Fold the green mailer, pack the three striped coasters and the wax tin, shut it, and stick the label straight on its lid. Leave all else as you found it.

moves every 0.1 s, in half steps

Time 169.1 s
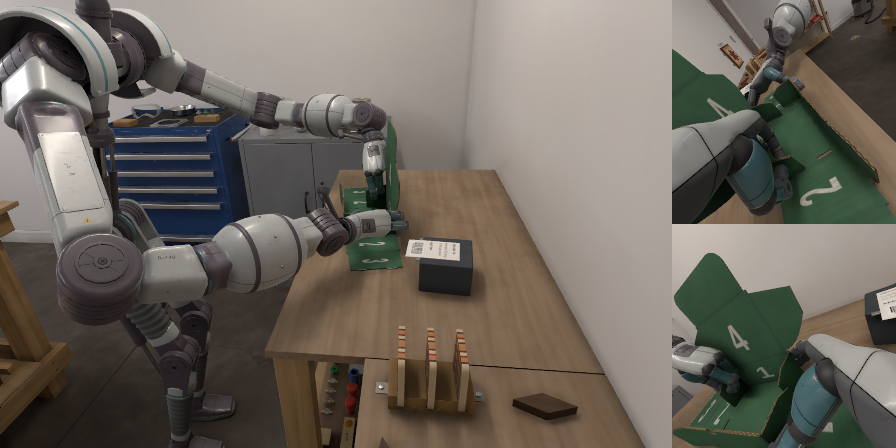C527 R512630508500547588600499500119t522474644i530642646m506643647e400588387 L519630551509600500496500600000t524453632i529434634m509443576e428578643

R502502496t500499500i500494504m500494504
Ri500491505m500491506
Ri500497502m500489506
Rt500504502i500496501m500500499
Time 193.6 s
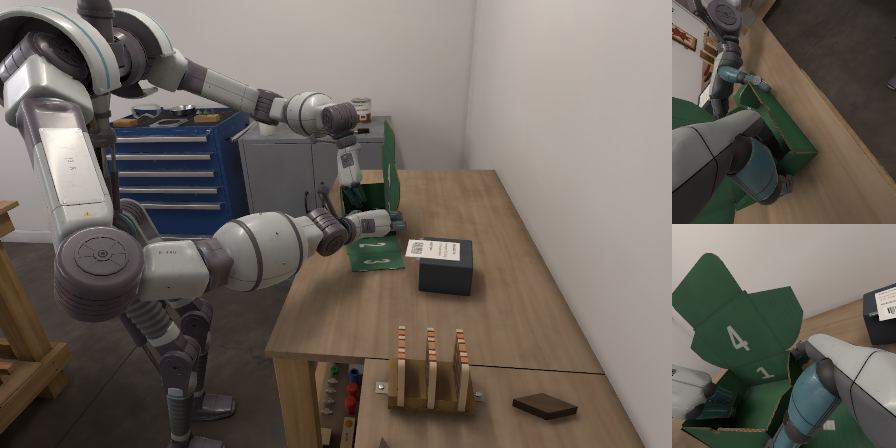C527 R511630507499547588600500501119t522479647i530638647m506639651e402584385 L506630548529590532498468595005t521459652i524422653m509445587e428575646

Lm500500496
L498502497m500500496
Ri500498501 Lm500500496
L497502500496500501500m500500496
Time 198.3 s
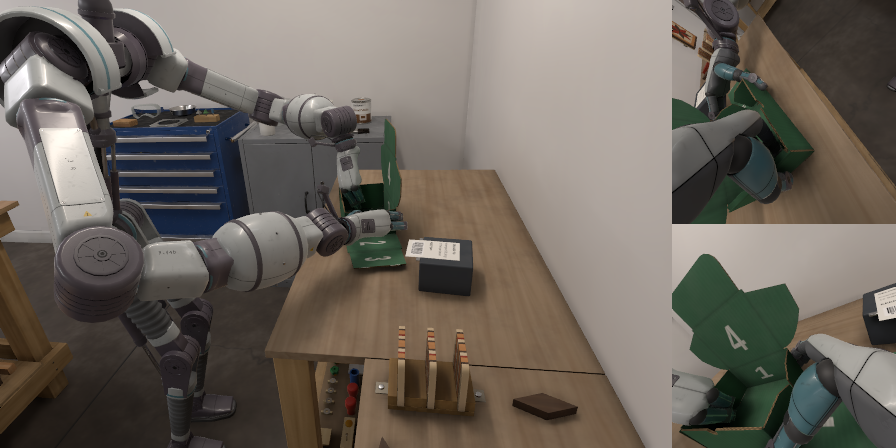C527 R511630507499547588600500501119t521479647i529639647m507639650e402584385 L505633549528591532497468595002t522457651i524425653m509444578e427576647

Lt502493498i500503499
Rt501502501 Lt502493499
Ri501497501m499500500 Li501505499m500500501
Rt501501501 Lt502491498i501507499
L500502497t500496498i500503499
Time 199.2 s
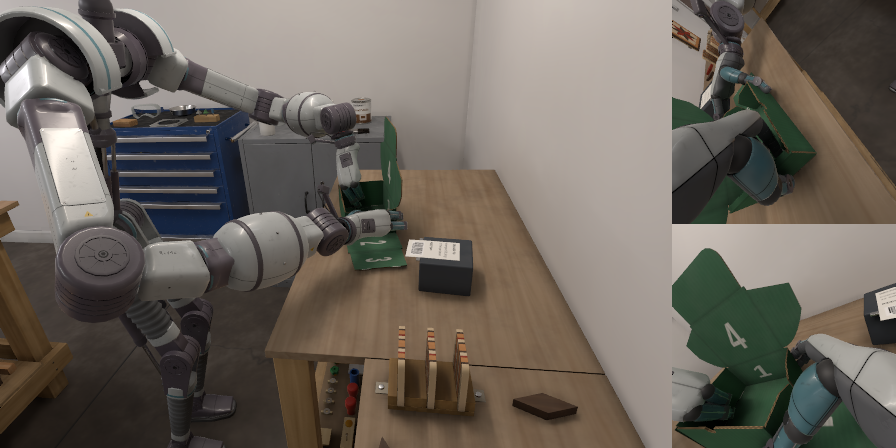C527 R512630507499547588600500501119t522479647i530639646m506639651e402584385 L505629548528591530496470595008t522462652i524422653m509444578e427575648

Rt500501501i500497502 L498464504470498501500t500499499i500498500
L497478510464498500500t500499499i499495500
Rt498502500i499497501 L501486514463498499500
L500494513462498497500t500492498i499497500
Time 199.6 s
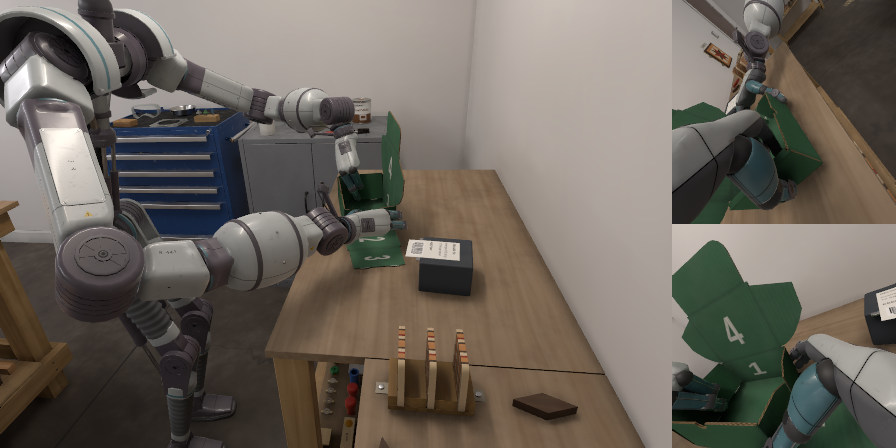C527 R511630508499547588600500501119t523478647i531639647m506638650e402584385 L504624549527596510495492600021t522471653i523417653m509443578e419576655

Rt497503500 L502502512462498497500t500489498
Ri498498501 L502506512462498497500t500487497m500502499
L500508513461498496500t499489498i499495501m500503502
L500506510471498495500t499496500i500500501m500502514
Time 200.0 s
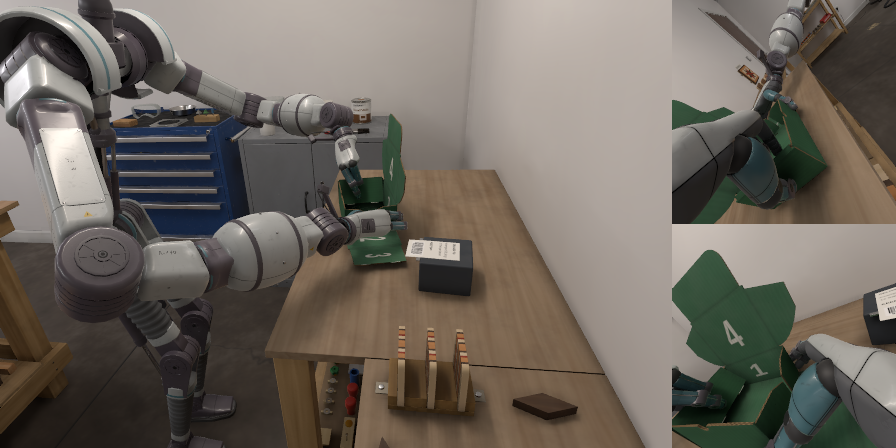C527 R511630507499547588600500501119t520480647i529640647m506638650e402584385 L505624550529595485493518598018t522468652i522414654m509445578e408580660

Lt500496500i501506500m500501511
L502500499t501495500i502512498m500499504
Ri501496501 Lt501496499i501506498m500500496
Rt500501501 Lt500495499i500503499m500500496
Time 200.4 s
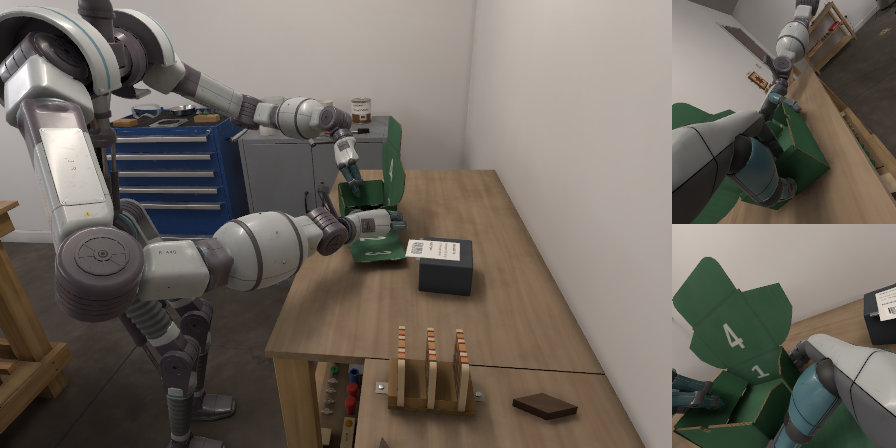C527 R511630507499547588600501501119t520480647i528640647m506638650e402584385 L505625550530593480493524597014t522467653i523419654m509445586e406582661

Rt501500501 Lm500500496
Lt500498500m500500499
Rt502502501 Lt501500500m500500502
Rt502503501 Lt500501500i501500500
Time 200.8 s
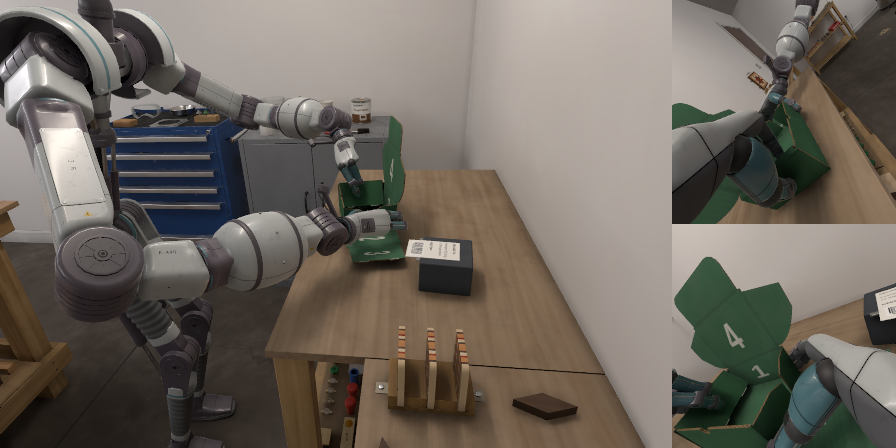C527 R511630507499547588600500501119t520477647i529639646m506638650e402584385 L505625550530593480493524597015t522468653i523419654m509446583e406582661

Li500499500
Rt502503501i501497502 Lt500501500
Rt502503501 Li500498500
Lt500502500i499497500
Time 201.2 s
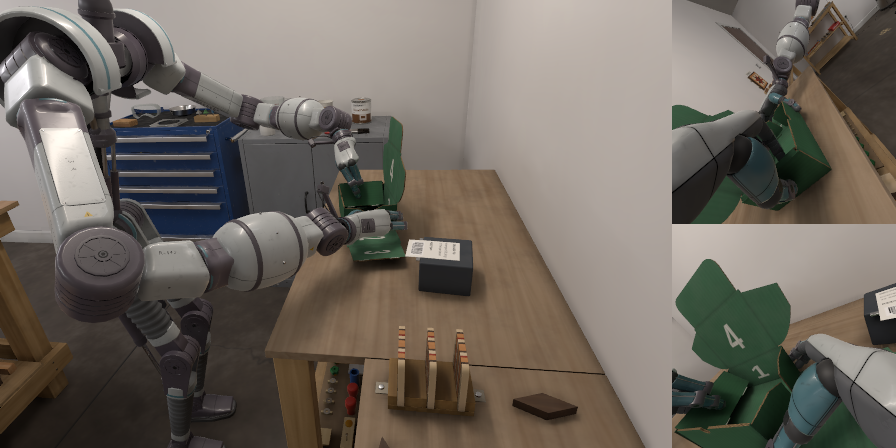C527 R511630507499547588600500501119t522478647i530640647m506638650e402584385 L505625550530593480493524597018t522470653i523417654m509446585e406582661

Rt501503501
Li499498500
Rt500504501 Li500499500
L500502500506500501500
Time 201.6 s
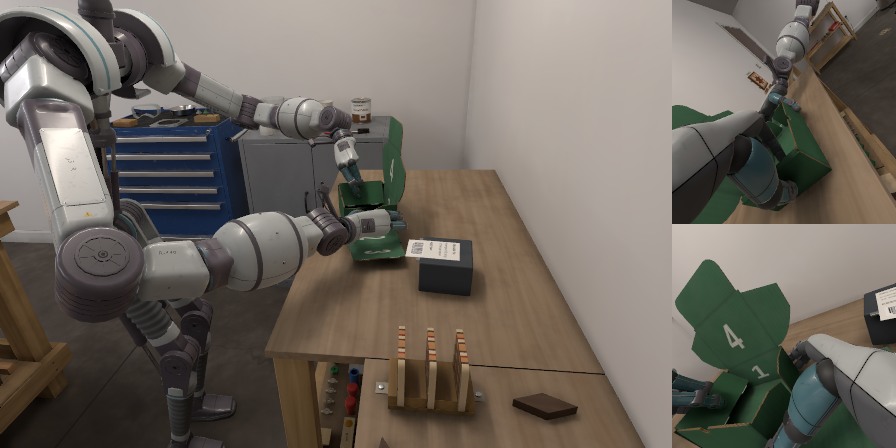C527 R511630507499547588600500501119t522479647i530640647m506638650e402584385 L505625550530593480493524597021t522472653i523414654m509446585e406582661

R500502500i500496501 L499502498518500503500
R500504500 L499504496528500503500
L501504494532500502500
R502504499 L498508494534500504500t500499500i501501500
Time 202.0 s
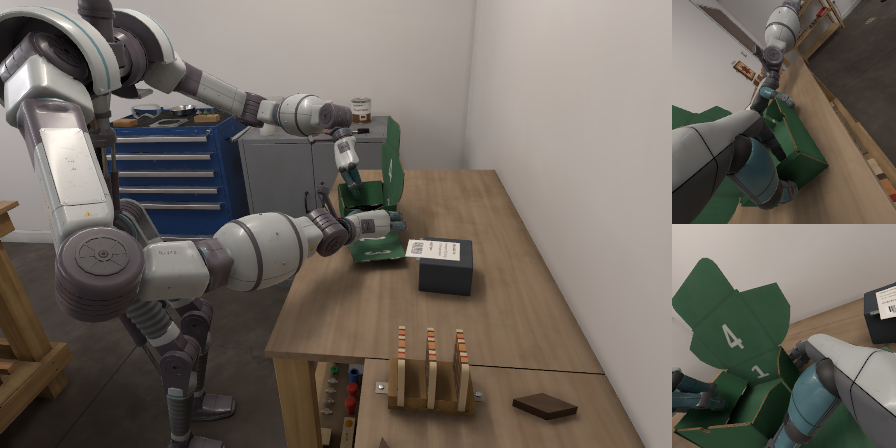C527 R511630508499547588600500501119t521480647i530639647m506638650e402584385 L504626550529595492493510599021t522472653i523414654m509446585e412579659

R502504499i499496501 L497510492534502504500i501502500e547480475
L498514491532502502500t500501500i500498501m500500507
R500502500t501502500 L498518491534502501500t499501500i499497501
L497522490532500502500t499498500i499498501m500500506
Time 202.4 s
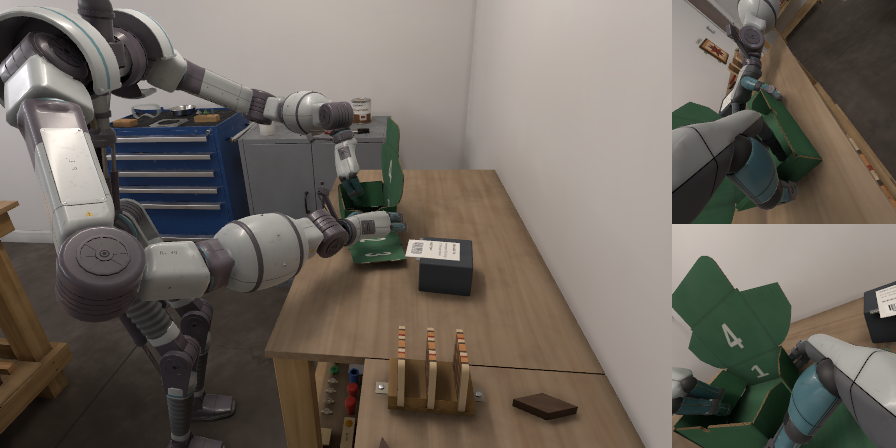C527 R511631508499547588600500501119t521480647i530639646m506638650e402584385 L504628550528595518494483598022t522472653i523412654m509446591e421576653

Rt501501501i499496502 L498528491531500501500t500493499i500504499m500500501
L498526494523502500500m500500498
Rt501501501 L498516497t501493499i501506499m500500497
L497510500t500493499m500500496
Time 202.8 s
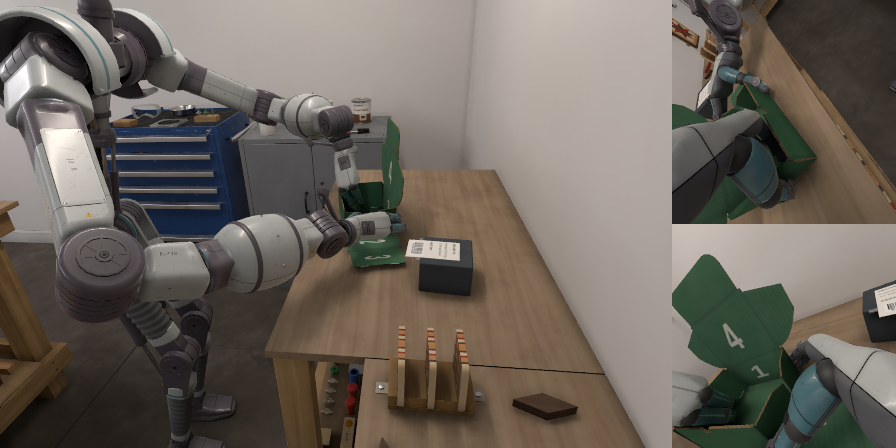C527 R511632507499547588600500501119t520478647i528639647m506638650e402584385 L504632549528591532495468595018t521469653i523415654m509446590e426576648

L497510500503500500500t501492499i501504500m500500496
Ri502497501 Lt501491498i501504499
Lt501490498i500505499
hold
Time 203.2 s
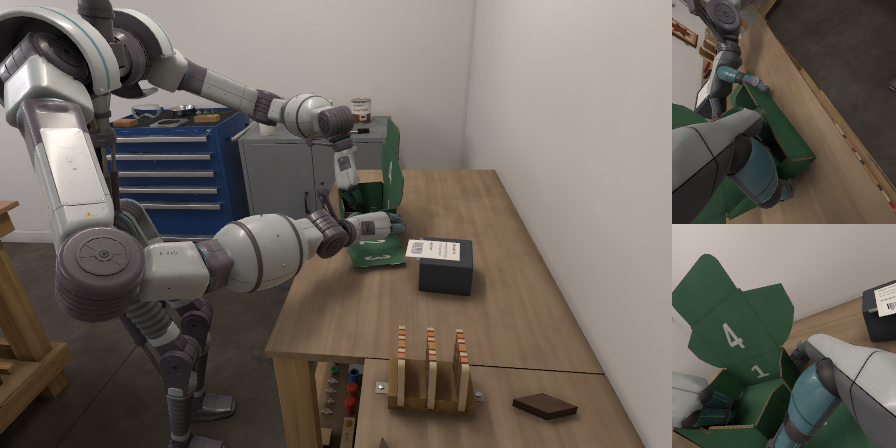C527 R511632507499547588600501501119t521479647i528639647m506638650e402584385 L504632549528590532495468595014t521467652i523419653m509446586e426576648

Ri502497501 L497506500t502489498i501504500
Ri502497501 Lt502489498i500504500
Rt502502500 Lt502487497i500506499
Ri502498501 Lt502486497i501507498m500500499
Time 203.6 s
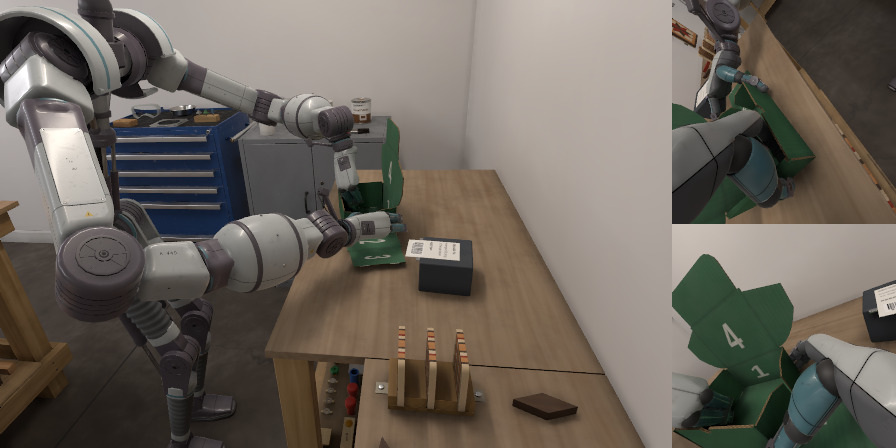C527 R511631507499547588600501501119t521479647i529639647m506638650e402584385 L503632549528590532495468594012t521465652i523421653m509446586e426576648

Lt502485497i501508498
Rt502502501i502497502 Lt503485497i501508498
L499504496t502484496i501508498m500499499
Lt502483496i501509498
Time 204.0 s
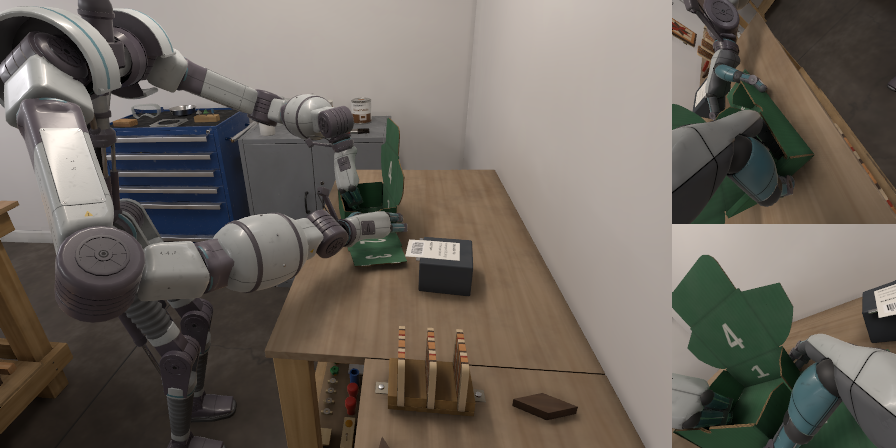C527 R511631507499547588600501501119t522480647i530640647m506639650e402584385 L503633550528590533495467594007t522462652i524424653m509446585e426576648

Li501510497
Lt503482495i502511497m500500499
Rt501501501m501500501 L499502498t503482495i502511497
L499500498t503481494i502512496m500500499
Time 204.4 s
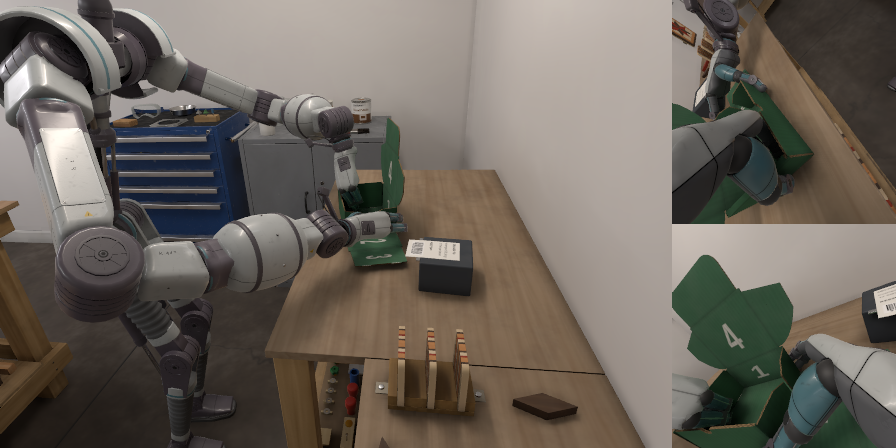C527 R511631507499547588600501501119t522479647i530640647m506639650e402584385 L503633550528590533495467594005t522460652i524425653m509445584e426576648

L498498501t503479494i502514496m500500499
Ri501496501m500499500 L498496501i502515495
Lt503479493i503517494m500500499
Ri500496501 Lt503479493i503519493m500500499
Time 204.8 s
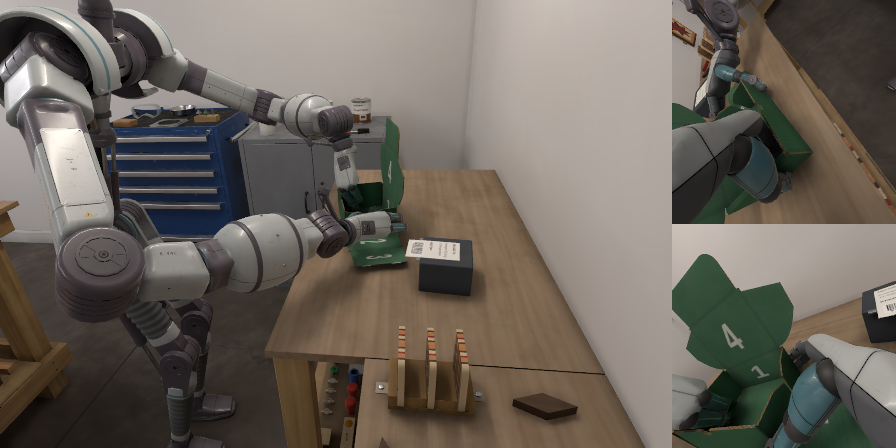C527 R512631507499547588600501501119t522478647i530639647m507639651e402584385 L503632550528590533495467594002t522457652i524424653m509445583e426575648

Ri500497501 Lt503478493i503520493
Lt503477492i503521492m500500499
Rt500504501m499500500 Lt504476491i504522492
Rt500504500i500497501 Lt504475491i504523492m500499499
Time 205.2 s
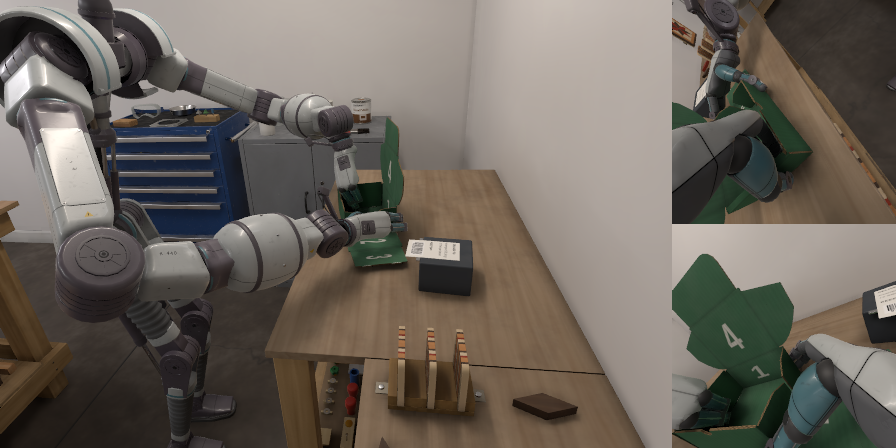C527 R512631507499547588600500501119t522478647i530639647m506639651e402584385 L503632550528590533495467594001t522456652i524425653m509445582e426575648

hold
Lt503473490i504525490m500500499
Rm500499500 Lt504473489i505526489m500500499
Rt501497500i500500499m500503497 Lt504471488i505527488
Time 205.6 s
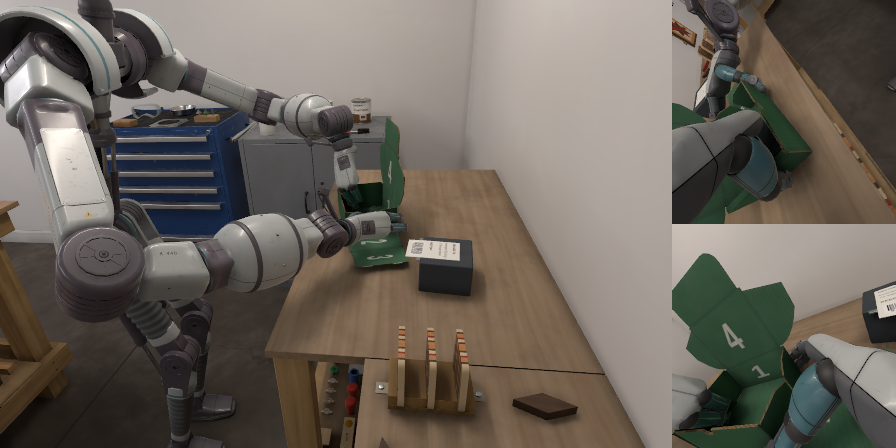C527 R512631507499547588600500501119t521480647i529640646m506640650e402584385 L503632550528590533495467594000t523455652i525426654m509445581e426575648

Rt503494499i501503497m500506494 Li504529487m500500499
Rt503493499i501505497m500505495 Lt501471488i499529486m500500499
Rt504494498i501506497m500502498
R501500489t500495498i500505498m500501500 Lt503472488i502528487m500500498
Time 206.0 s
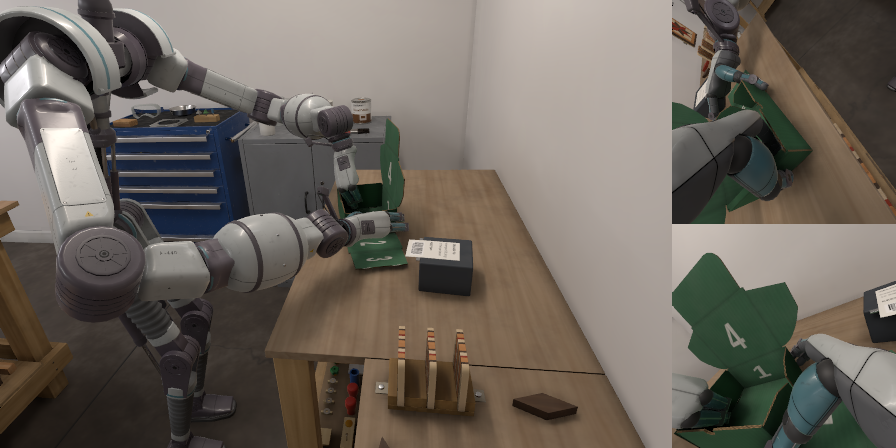C527 R511631507499547588600500501119t524473645i530644643m506644645e402584385 L503632550528590533495467594000t523454652i524428653m509444580e426575648

R499494463t498498498i500502499 Li505525489
R497488441496496498500t497501500i500499502m500499501 Lt504475490i504522491
R492478435489488493500i500497503 Lt505472488i505525489
R487470449483480491500t500503501i500499501m500498501 Lt505471488
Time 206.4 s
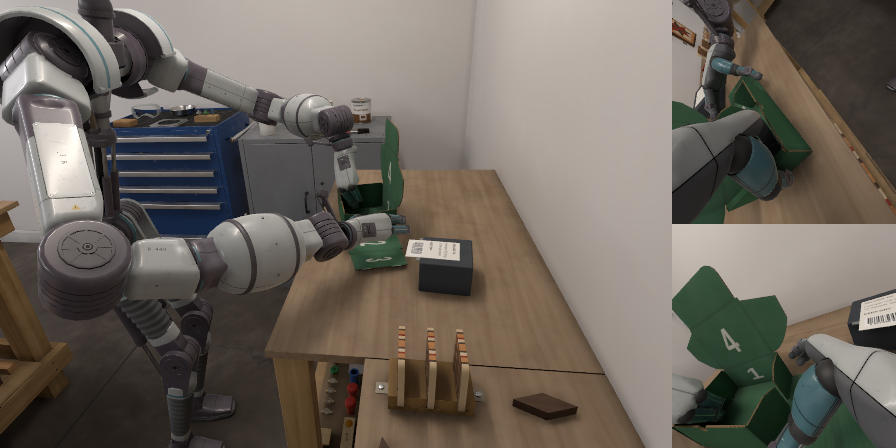C527 R511629498497550587600498504119t521472644i530645644m506644646e399578380 L503632550528590533495467594000t523454652i524428653m509443579e426575648

R484468467478474489500i500497502 Lt504478491i503520492
R487468480478472489500t500504501m500499500 Lt504480492i503518493
R486472488478470489500t500499499i500499500 Lt504480493
R486470488477470487500t500502501i500497502m500498502 Lt504478492i503519493
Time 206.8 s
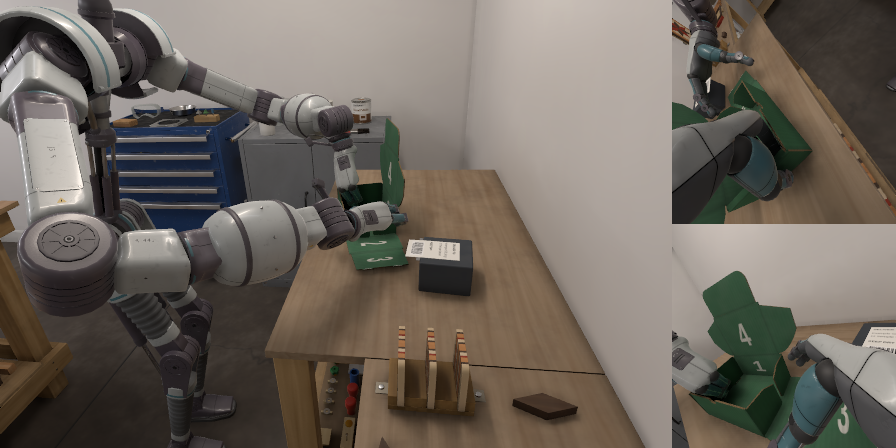C527 R507623492486563576597492524119t522475645i530643645m506642647e399574377 L503632550528590533495467594000t523454652i524428653m509443579e426575648

R487470490477472487500t500502500i500497501m500499500 Lt504475490i504522491
R487470490477472487500t500499500i500501500m500500501 Lt505471488i505525489
R489470493477472487500t500502501i500499501m500498501e523470497 Lt505470487i505527488
R492472499479472486500i500501500m500501500 Lt505473489i505524490
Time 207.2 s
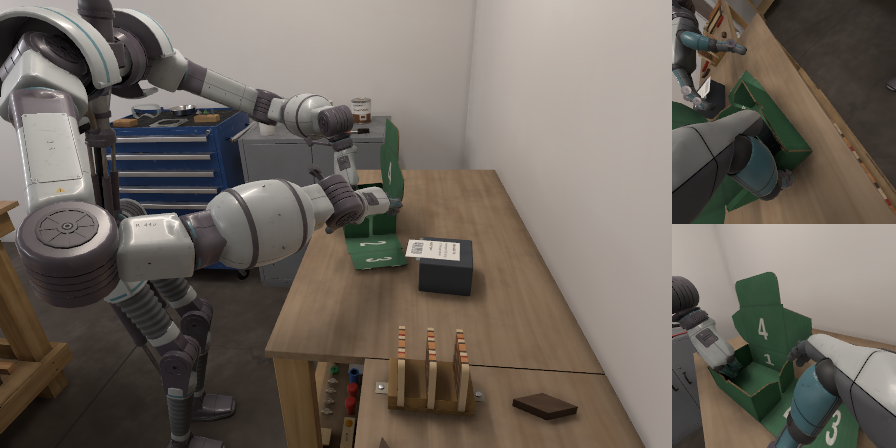C527 R504617489479576561589489545119t521475645i530642646m506642648e403568375 L503632550528590533495467594000t523454652i524428653m509443579e426575648

R495472504479472483500t500510504i500493503m500496501 Lt505470487i505527488
R496476508479472483500t500500501i500498501m500498501 Lt503473489i501524489
R499474511481472482500t500500501i499500500m501500500 Lt501470487i498528486
R502476519483472482500t500505501i500497501m500498500 Li503526488
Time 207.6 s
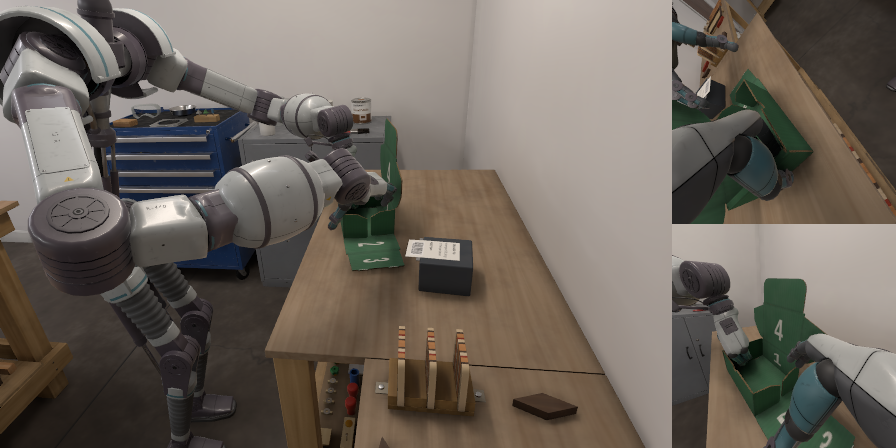C527 R503612490478587545576487563119t521478647i530639648m506639649e408565377 L503632550528590533495467594000t523454652i524429653m509443578e426575648

R507476525485472481500t500500499i500500501m500499502 Lt505470487
R511476530487472480500t500501501i500497502m500497503
R513478533487472477500i500498502m500498503 Lt504474489i502522490
R514480537489472476500t500506502i500496501m500498500 Lt503480492i501517493
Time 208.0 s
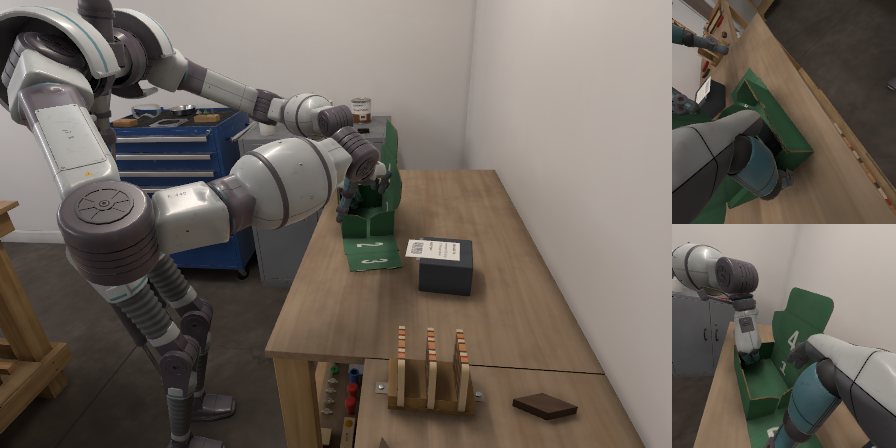C527 R505608495484594532559484579119t521479648i530636649m506637651e416565382 L503632550528590533495467594000t524454652i526429653m509443579e426575648

R517482540491472476500t501500500i500501500m500499500 Lt504478491i502518492
R517482540490472477500t500501501i500498501m500498501 Lt505474490i504521491
R518484539490472477500t500503501i500498501m500498501e543494532 Lt505471487i504524489
R516484543491472476500t500499499i501500500m500500501e542494533 Lt505469486i505525488
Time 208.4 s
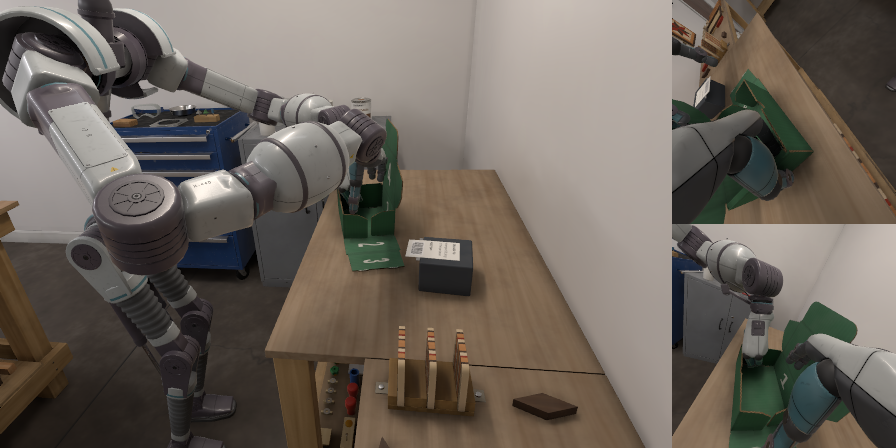C527 R509604503495597522539481590119t521482650i530634651m506635652e424565388 L503632550528590533495467594000t523454652i525429653m509443578e426575648

R516490549493470478500t500501500i500499501m500498501
R518496555493470478500t500504502i500498501
R520506563495470478500t500498500i500501500m500499501
R518518570498472481500t500500501i500498501m500497501 Lt505473489i504522490
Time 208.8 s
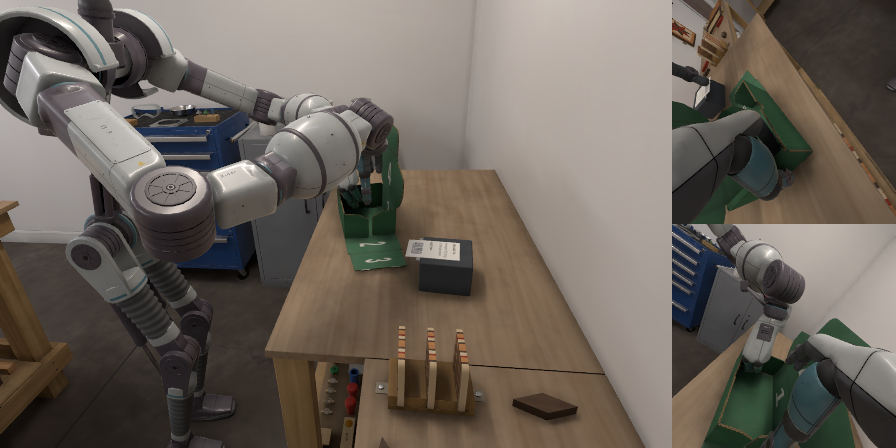C527 R514604514506598518515481597119t522485651i530633651m506634653e433566398 L503632550528590533495467594000t523454652i524429653m509443578e426575648

R517530576500472484500t500501500m500498500 Lt505470487i505525489
R517536579502474486500t500511503i500492503m500496501e537522565 Li505525488
R517538579502474486500t500502501i500499501m500498501
R514530566503478488500t500501500i500499500m500501500
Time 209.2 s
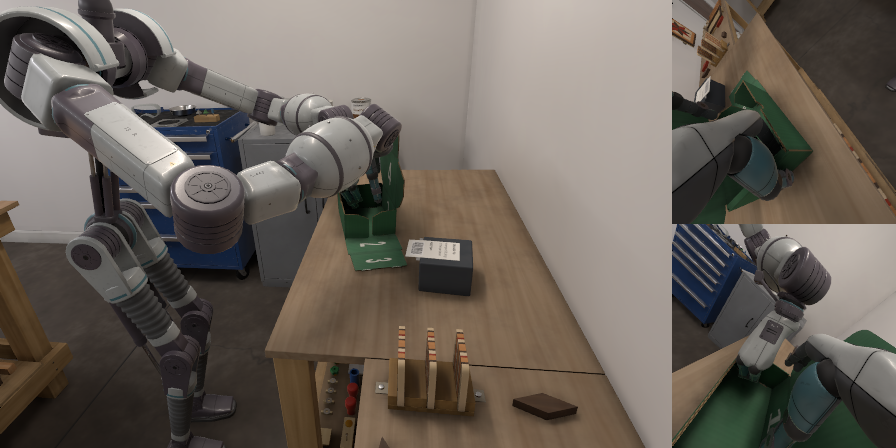C527 R518610530513597520494480598119t522489652i530629653m506630654e440571412 L503632550528590533495467594000t524454652i524429653m509443578e426575648

R507518538t500508502i500494502m500497501
Rt500499500i500499501m500500501
Rt500502501i500499501m500498501
R499500498t500494499i500503499m500501500 Lt504474489i504521491
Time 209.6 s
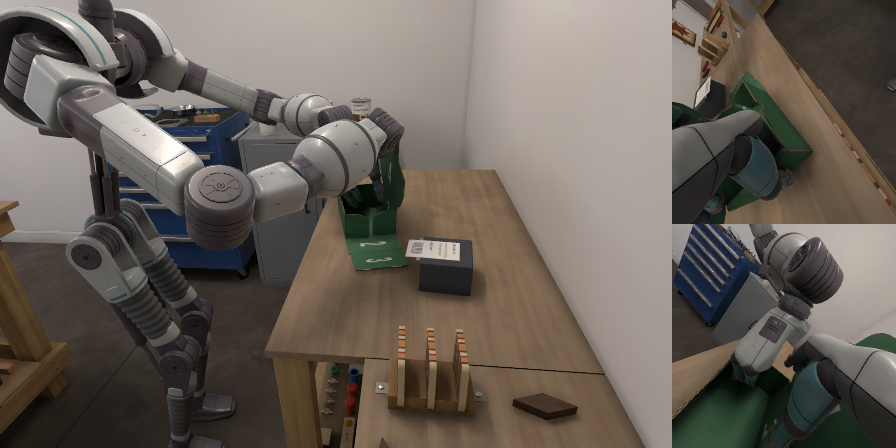C527 R519613535515596522488480597119t521489652i530629654m506630655e442573416 L503632550528590533495467594000t524454652i524429653m509443578e426575648

Lt504476490i503519492
Lt504473488i504522490
Ri500501500 Lt504476490i503519492
Lt504473488i504522490
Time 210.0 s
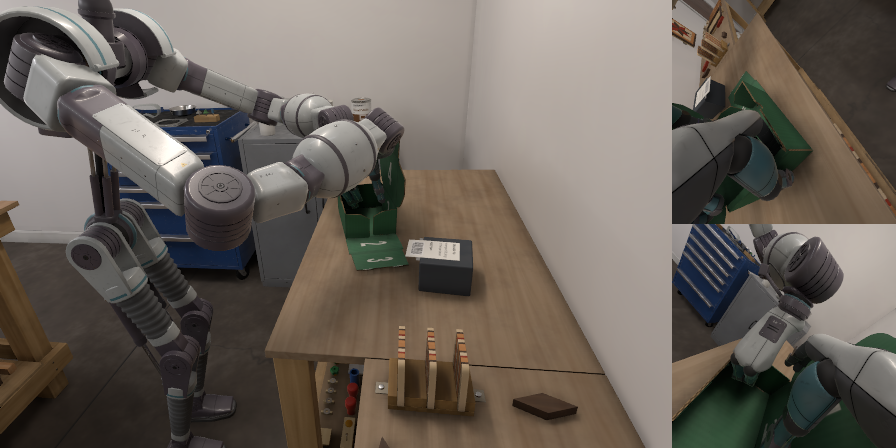C527 R519613535515596522488480597119t522486652i530630653m506630654e442573416 L503632550528590533495467594000t524454652i524429653m509443578e426575648

R500500500 Lt505470487i505526488
hold
hold
R500522500 L500506500
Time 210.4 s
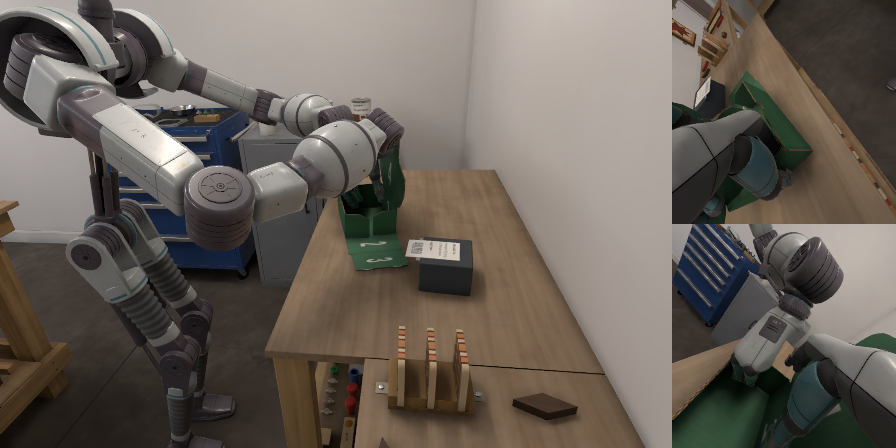C527 R519613535515596522488479597119t522486652i530630654m506630654e442573416 L503632550528590533495467594000t524454652i525429653m509443578e426575648

R500538497 L500510500
R499534498
hold
R503500500
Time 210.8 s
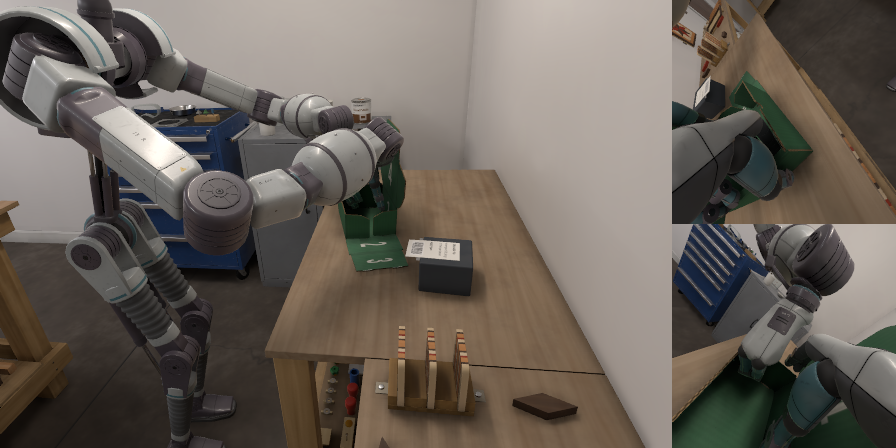C527 R518618535515596522488479597119t522486652i530630654m506630654e441575417 L503632550528590533495467594000t524454652i525429653m509443578e426576648

hold
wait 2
R502498499
R503496498
hold
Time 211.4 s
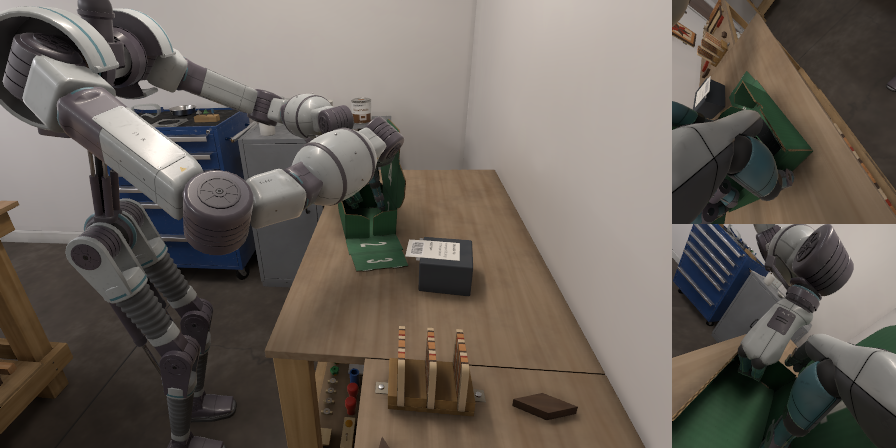C527 R519618534515596522488479597119t522486652i530630654m506630654e441575417 L503632550528590533495467594000t524454652i525429653m509443578e426576648

hold
hold
R501502502
R501512502
R502522499
